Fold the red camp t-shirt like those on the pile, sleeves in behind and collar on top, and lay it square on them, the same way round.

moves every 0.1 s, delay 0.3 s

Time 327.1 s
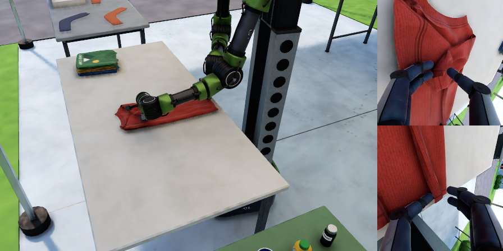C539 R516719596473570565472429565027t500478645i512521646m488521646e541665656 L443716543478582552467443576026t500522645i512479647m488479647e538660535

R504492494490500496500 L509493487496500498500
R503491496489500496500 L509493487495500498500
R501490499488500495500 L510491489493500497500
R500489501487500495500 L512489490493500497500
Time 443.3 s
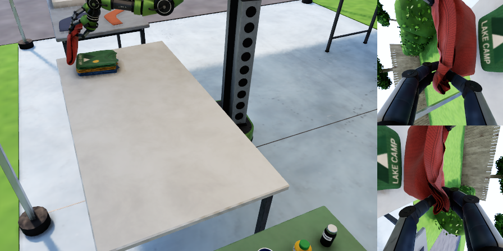C539 R333666692427550454458414473001t500491646i512508648m488510647e448630743 L341666657414550512550586493000t500509645i512494647m488493647e467627657

R501507500 L502507500
hold
R502501501 L502501500
hold
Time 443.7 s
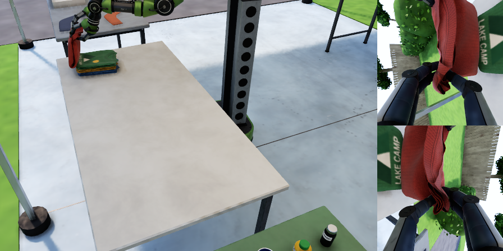C539 R333671692427550454458413473001t500491646i512508648m488510647e448630743 L341671657414550512550587493000t500509645i512494647m488493647e467627657

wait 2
R502499500
hold
R503498500 L502498500
R503498500
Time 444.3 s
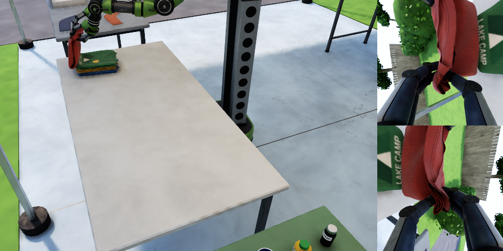C539 R333672692427550454458414473001t500491646i512508648m488510647e448630743 L341672657414550512550586493000t500509645i512494647m488493647e467627657

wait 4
L502498500
hold
hold
L502499500
hold
hold
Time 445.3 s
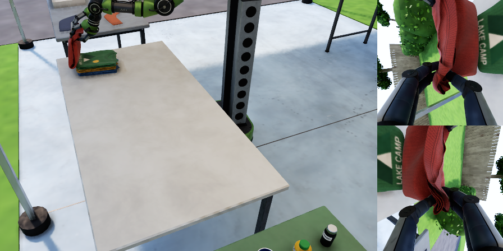C539 R333672692427550454458414473001t500491646i512508648m488510647e449630743 L341672657414550512550586493000t500509645i512494647m488493647e467627657

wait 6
R504499501 L505499501
R507500501 L508500501
R512501502 L512501502
R515501502499500500500 L516501502
R519503503 L520502503
R523505504 L523505503
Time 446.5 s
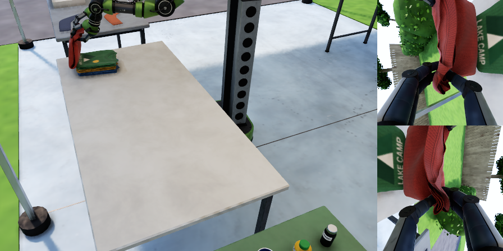C539 R335672692427550454457414473001t500491646i512508648m488510647e449631743 L342672657414550512550586493000t500509645i512494647m488493647e468628657

R525507504 L525507504
R526508504 L526508505
R525509505 L526509505
R525511505 L526511505
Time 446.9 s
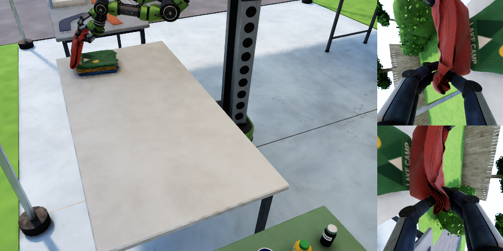C539 R341673693427550454457413474001t500491646i512508648m488510647e455637745 L349673658414550512550586493000t500509645i512494647m488493647e474635657

R525513505 L525513505499499500500
R525514505501500499500 L525514505
R524515505 L524515505500500499500
R522516504501500499500 L522516504500500498500
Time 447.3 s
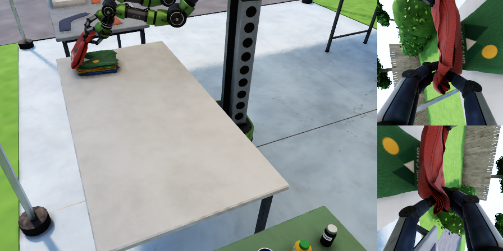C539 R350677695427550454457413474001t500491646i512508648m488510647e462645747 L358677659414550512550586493000t500509645i512494647m488493647e482643658

R521517504501500498500 L521517504
R520518504 L520518504499500498500
R519519504501500498500 L519519504500500498500
R519521504 L518520504500500498500
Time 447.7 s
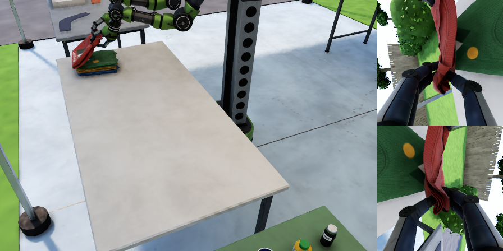C539 R359684697428552455456414473001t500491646i512508648m488510647e471651750 L367684661415552511551586493000t500509645i512494647m488493647e491650659

R517521503501500499500 L517522504500500498500
R515522503501500499500 L515522503
R513523503 L514523503
R512524503501500499500 L512523503500500499500
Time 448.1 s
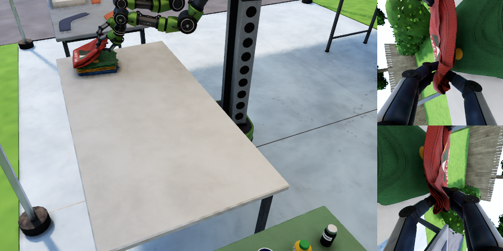C539 R365690698428554455454416472001t500491646i512508648m488510647e475653751 L372690663416554511553584493000t500509645i512494647m488493647e495652660

R511522503500500499500 L511523503
R510521503 L509521502500500499500
R507518502500500499500 L507518502
R505514502 L506515501499500499500
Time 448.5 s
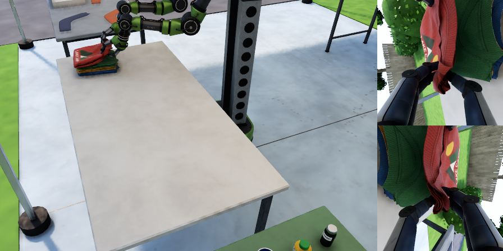C539 R369699699429555456454416471001t500491646i512508648m488510647e479656753 L377699664417555511554584493000t500509645i512494647m488493647e500655660

R504511501 L505512501
R504508501 L503508501
L502504501
R501502500
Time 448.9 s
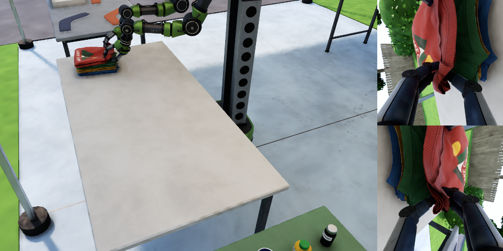C539 R371705700430555456453417471001t500491646i512508648m488510647e481657753 L379705664418556511555583492000t500509645i512494647m488493647e502656661

R501501500
hold
hold
hold
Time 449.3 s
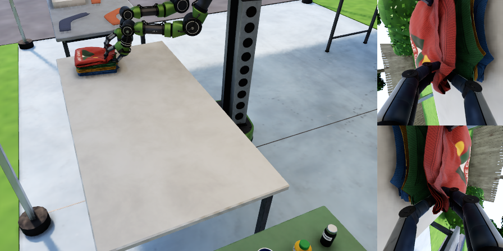C539 R371707700430555456453417471001t500491646i512508648m488510647e482657754 L379707664418556511555583492000t500509645i512494647m488493647e502656661

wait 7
R501499501t500530481i500474486m500475487 L501499500t500470481i500523486m500525486
R501498501t500517489i500486492m500487493 L501498500501501500500t500483490i500511493m500513493
R501497501501500500500t500496497i500506497m500505498 L501497500t500504498i500492498m500493498
R501496501t500483500i500516499m500515500 L502496500501501499500t500517500i500482500m500483499
R501495501t500481501i500518500m500516500 L502495500t500519501i500480501m500481500
R502494501t500481502i500516501m500514501 L502494500t500518501i500483501m500483500
R503496501500500499500t500485500i500507500m500506500 L502495500t500513500i500493500m500493500
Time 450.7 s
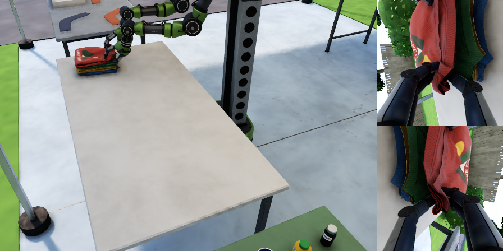C539 R372707700430556456453417470005t500489644i512511646m488512646e482657754 L379707664418556512555583492003t500511644i512491646m488490646e502656661

R504496501t500489500i500501500m500501500 L503496500t500509500i500499500m500499500
R504496501t500491500 L504496500
R504497502 L504496500t500504501
R505497502t500496501 L505497500
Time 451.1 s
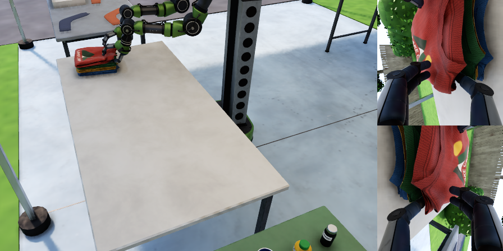C539 R372705700430556456453417470036t500474645i512527646m488527647e482657754 L380705664418556512556583492037t500527645i512473647m488473646e502656661

R506498503t500498501 L506497500t500501501
R508498504t500499501 L508498500t500499501
R509499504t500500501 L510498500t500498501
R510499505t500502501 L511498499t500496500
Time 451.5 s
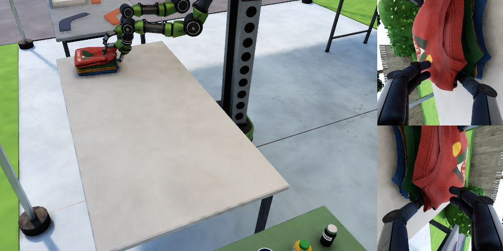C539 R373704701430557456452417470040t500468645i512526646m488526647e483658754 L381704664418556512556583492041t500532645i512474647m488474646e504657661

R511499505t500502501 L512498499t500496499
R511498506t500502501 L513498499t500496499
R512498507t500502500 L514499499
R513498508t500503500 L515498499
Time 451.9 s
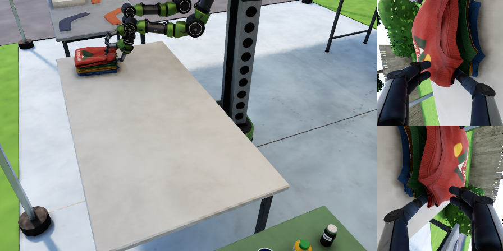C539 R376703702430556456452417470039t500470646i512526646m488526647e487659756 L384703664418556512556583492038t500530646i512474647m488474646e507658661

R514498508t500502499 L517498498
R516498508t500502499 L518498498
R516498508 L518498498
R517498509 L519498499
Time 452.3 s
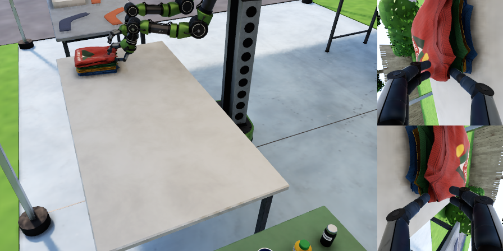C539 R380703704430556456452417470037t500472646i512526646m488526647e490660757 L388703664418556512556583492035t500527645i512474647m488474646e511659661

R516497508 L519498499
R516496507 L518496499
R516494506 L517495500
R516493506 L516492500
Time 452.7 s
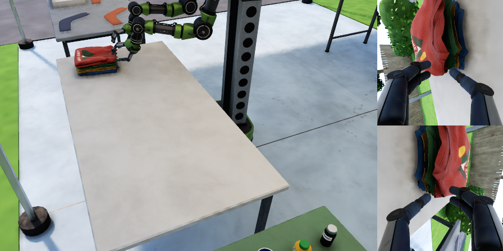C539 R386703708430557456452418470035t500474645i512526646m488526647e497662760 L395703663418556512556583492035t500527645i512474647m488474646e518662661

R516490506 L517491500
R515488506 L516488500
R514486506 L516487500
R513487505 L514487501
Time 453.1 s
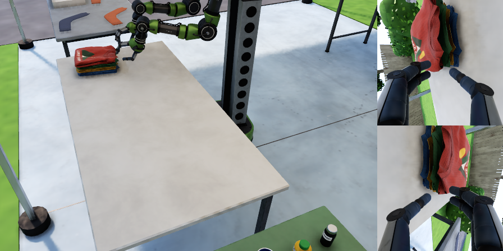C539 R391701710430556456452417470035t500474645i512526646m488526647e501663762 L401701663418556512556583492035t500527645i512474647m488474646e522663661

R511488504 L512488501
R509491503 L509491501
R506494502 L506493501
R504496501 L504495500
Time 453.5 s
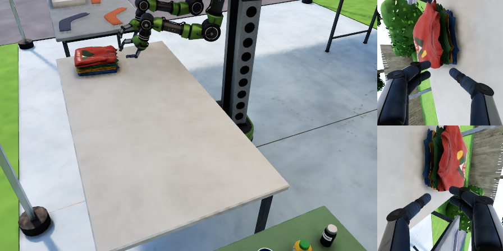C539 R395697712430556456452417470035t500474645i512526646m488526647e505664764 L406697663418556512556583492035t500527645i512474647m488474646e527664661

hold
hold
hold
hold
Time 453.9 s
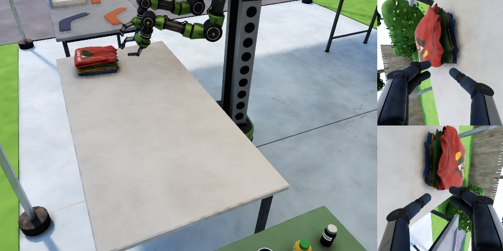C539 R398694713430556456452417470035t500474645i512526646m488526647e507664765 L408694663418556512556583492035t500527645i512474647m488474646e529664661

hold
R500499501 L501500501
L500500501
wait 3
R501499501t500495500i500504500m500504500 L502499499t500505500i500496500m500496500
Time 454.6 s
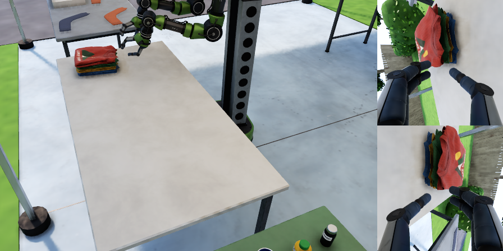C539 R398694713430556456452417470035t500474645i512526646m488526647e507664765 L408694663418556512556583492035t500527645i512474647m488474646e529664661

R502498502500500501500t500487500i500513500m500513500 L504498499t500513500i500487500m500487500
R504497503t500479500i500521500m500521500 L506497499500500501500t500521500i500479500m500479500
R506496504t500474500i500526500m500526500 L507495498t500526500i500474500m500474500
R508494506499500501500t500472500i500528500m500528500 L509494498t500528500i500472500m500472500
R509494507t500472500i500526500m500524500 L510493497500500501500t500528500i500472500m500474500
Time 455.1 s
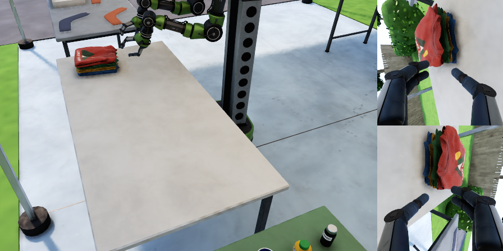C539 R398694713430556456452417470048t500466645i512532647m488532647e507664765 L409694663418556512556583492049t500534645i512468647m488468647e529664661

R509493508499500502500t500479500i500521500m500518500 L511492497500500502500t500521499i500478499m500479499
R510492508i500513499m500513499 L512492496t500512499m500487499
R510492508i500506499m500508499 L513492497500500502500
R510492508499500501500 L513492497
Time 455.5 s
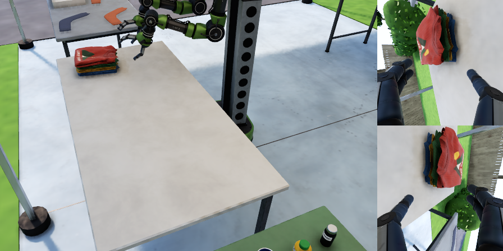C539 R400692715429555456453417471114t500433646i512564647m488564647e510665766 L412692662418555512555583492115t500567646i512434648m488435647e532664661

R510492508499500502500i500501500 L513493497500499502500
R510493508 L512492496
R510492508499500502500 L512492496500500502500
R510492508 L513492496
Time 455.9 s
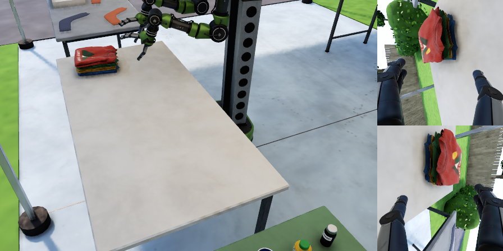C539 R404689719428553455455415472126t500425646i512574646m488574646e514665768 L416689661416553512553585492126t500575645i512426646m488426646e538665661

R510492509499500501500 L513493496501500502500
R510492509499500502500 L513492497
R510492509 L513492497500500502500
R511492508 L512491496
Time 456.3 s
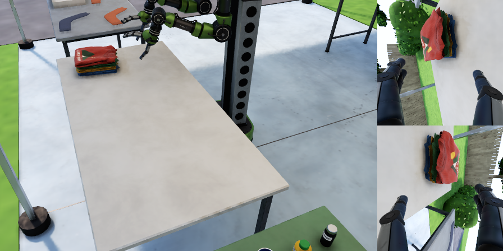C539 R407686721427551454456414473126t500425646i512574647m488574646e519665769 L420686659415552512551586493126t500575645i512426646m488426646e542665661

R510492508499500501500 L512492496500500502500
R510493508499500502500 L512492496
R510493508 L513492496
R510492508499500502500 L513492497500500502500
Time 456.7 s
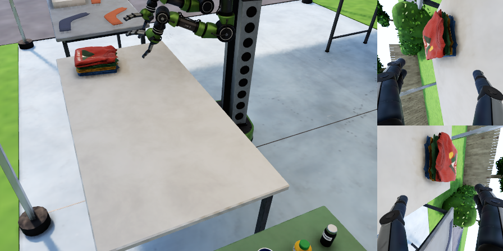C539 R410684724427550454458413473126t500425646i512574647m488574646e522665770 L424684658414550512550587493126t500575645i512426646m488426646e545665662

R510493508 L512493497
R508493507 L510494497
R507495506 L509495497500499501500
R506496505500500501500 L507495498
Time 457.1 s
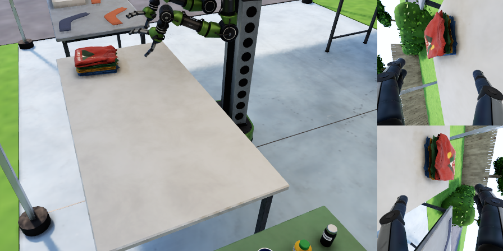C539 R413681727426548453459412474126t500425646i512574647m488574646e526664772 L428681657413548512548587493126t500575645i512426646m488426646e549665662

R505497504 L505496499500500501500
R504497502499500501500 L504497499
L503498500
hold
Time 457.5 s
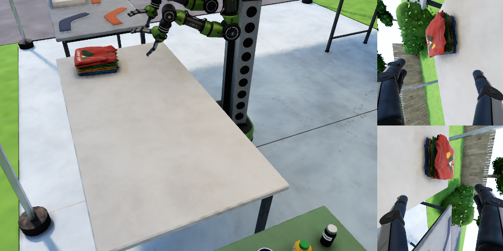C539 R416680729425547453460412474126t500425646i512574647m488574646e529664772 L431679656413547512547588493126t500575645i512426646m488426646e553664663

R501499501 L502499500
hold
hold
hold
hold
